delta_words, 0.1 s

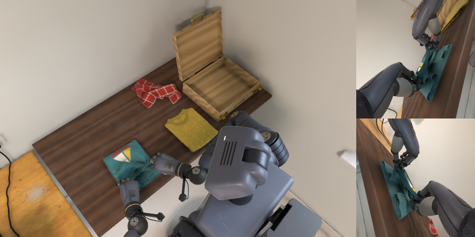R -62 1223 596, -44 74 50, -85 -53 4, 0, tips 13 42 124, 21 52 126, 2 49 125, -12 46 121, -28 49 109. L -171 1223 499, -45 74 50, -6 54 -84, 0, tips 15 -46 123, 23 -56 127, 5 -44 123, -13 -47 121, -28 -49 109. Base. Camera 1266, 3 82 57, 100 -4 0

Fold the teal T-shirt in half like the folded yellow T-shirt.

R down 1 near 1 tipaway 1 tipleft 1t507538478i497476488m503491495r500502500l500501500 L right 1 tipaway 0t505466479i495526487m500506496r500499500l500500500 B500500500
